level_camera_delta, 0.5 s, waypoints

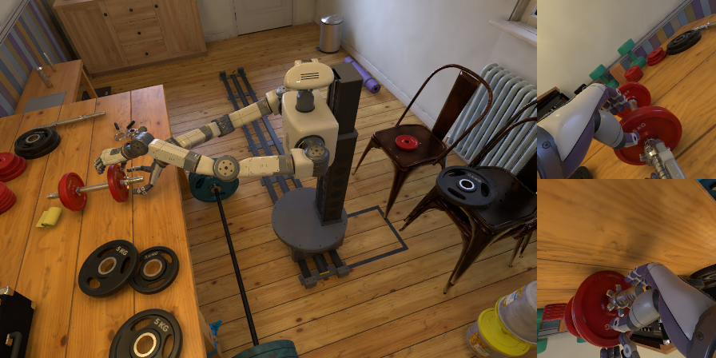R -630 953 882, -98 1 -21, 11 87 -49, 75, tips 15 2 125, 21 92 126, 4 92 125, -12 93 122, -27 92 108. L -682 868 873, -42 91 1, 91 42 5, 49, tips 15 -15 125, 21 -79 126, 4 -79 125, -12 -79 122, -27 -81 109. Base. Camera 1806, -4 74 67, 100 6 0

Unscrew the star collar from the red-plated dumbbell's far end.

R486499496500500500486t500507500i500494500m500492500r500490500l500493501 L494513500500500500484t500492500i500511500m500509500r500509500l500510500 B500500500
